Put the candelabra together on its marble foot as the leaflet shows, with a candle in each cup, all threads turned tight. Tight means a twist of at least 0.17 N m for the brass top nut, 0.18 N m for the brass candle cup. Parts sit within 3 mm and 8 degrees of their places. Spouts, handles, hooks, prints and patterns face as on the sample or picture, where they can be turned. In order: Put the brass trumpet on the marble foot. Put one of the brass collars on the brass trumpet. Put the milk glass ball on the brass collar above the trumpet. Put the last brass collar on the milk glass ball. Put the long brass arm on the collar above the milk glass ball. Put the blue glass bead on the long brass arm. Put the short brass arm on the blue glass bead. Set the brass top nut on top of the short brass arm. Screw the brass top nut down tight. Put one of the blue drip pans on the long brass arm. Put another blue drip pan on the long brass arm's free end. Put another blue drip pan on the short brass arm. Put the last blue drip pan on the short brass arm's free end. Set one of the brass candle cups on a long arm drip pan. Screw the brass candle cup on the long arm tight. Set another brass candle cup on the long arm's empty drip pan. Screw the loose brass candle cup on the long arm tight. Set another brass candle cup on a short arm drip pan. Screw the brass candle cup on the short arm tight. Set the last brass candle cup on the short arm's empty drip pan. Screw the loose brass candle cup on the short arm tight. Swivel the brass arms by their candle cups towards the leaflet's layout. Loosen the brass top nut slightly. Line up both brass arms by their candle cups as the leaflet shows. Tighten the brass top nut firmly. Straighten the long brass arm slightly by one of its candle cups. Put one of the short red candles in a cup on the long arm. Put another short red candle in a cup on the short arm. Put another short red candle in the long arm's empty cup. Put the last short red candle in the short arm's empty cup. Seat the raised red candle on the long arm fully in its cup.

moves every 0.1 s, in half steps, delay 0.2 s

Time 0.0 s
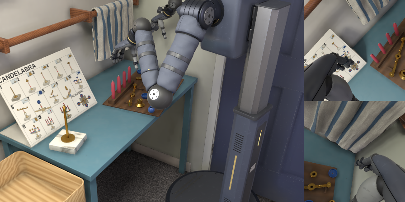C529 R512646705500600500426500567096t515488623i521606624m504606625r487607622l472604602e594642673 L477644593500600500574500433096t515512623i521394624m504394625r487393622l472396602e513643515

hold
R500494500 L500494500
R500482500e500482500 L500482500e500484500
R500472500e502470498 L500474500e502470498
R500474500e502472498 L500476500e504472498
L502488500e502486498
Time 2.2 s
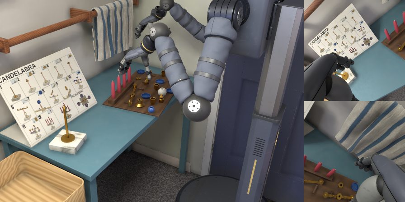C529 R496641668500600500411500546096t515488623i521606624m504606625r487607622l472604602e585637661 L492639551500600500589500454096t515512623i521394624m504394625r487393622l472396602e543638488

R502500500 B463497579
B463497578
B464497576
R500500502 B465497575
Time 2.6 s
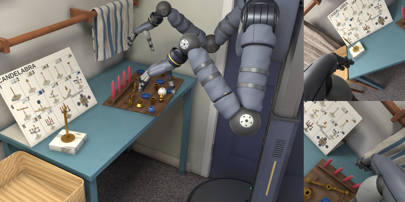C529 R491641637500600500404500526096t515488623i521606624m504606625r487607622l472604602e579637647 L511639522500600500596500474096t515512623i521394624m504394625r487393622l472396602e579638469

B466497572
B467498568
B470498562
B473498557
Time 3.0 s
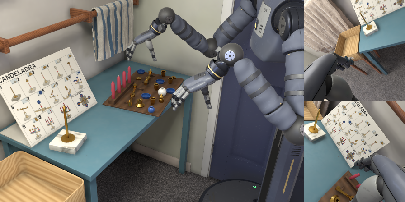C529 R494641597500600500400500500096t515488623i521606624m504606625r487607622l472604602e576637632 L543639492500600500600500500096t515512623i521394624m504394625r487393622l472396602e619638459

B477498550
R498502504 B480499541
B484499532
L498500504 B489499524
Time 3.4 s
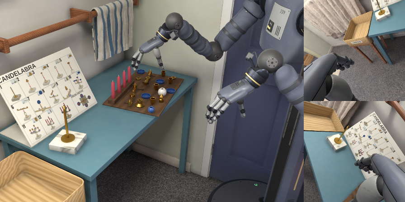C529 R502641573500600500401500483096t515488623i521606624m504606625r487607622l472604602e577637620 L569639477500600500599500517096t515512623i521394624m504394625r487393622l472396602e650638458

B494499515
R498502504 L496500502 B499499507
B506499504
B516499507
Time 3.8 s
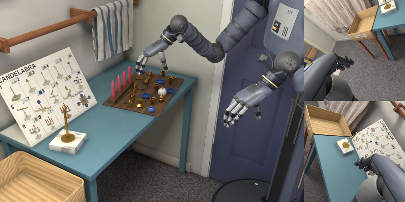C529 R506641565500600500403500477096t515488623i521606624m504606625r487607622l472604602e578637615 L578639474500600500597500523096t515512623i521394624m504394625r487393622l472396602e663638459

B527500512
B538500518
B547500520
R494502494 B553501522
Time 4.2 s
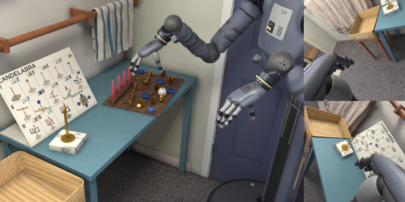C529 R498640562500600500403500476096t515488623i521606624m504606625r487607622l472604602e572637614 L571638471500600500597500524096t515512623i521394624m504394625r487393622l472396602e657638457

B559501525
B563502524
B565502525
L498502498 B565502524
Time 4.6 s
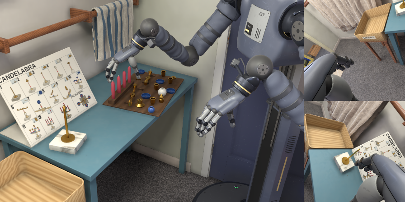C529 R474641546500600500404500471096t515488623i521606624m504606625r487607622l472604602e547637603 L552639460500600500596500529096t515512623i521394624m504394625r487393622l472396602e641638452

B564502522
R500500500 B560502521
B555502519
R504498502 L504498502 B548502515
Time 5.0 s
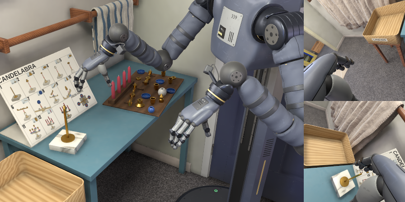C529 R447641526500600500407500464096t515488623i521606624m504606625r487607622l472604602e516637588 L532639446500600500593500536096t515512623i521394624m504394625r487393622l472396602e621638444

B540501512
B530501508
B519501505
R506496504 B509501502
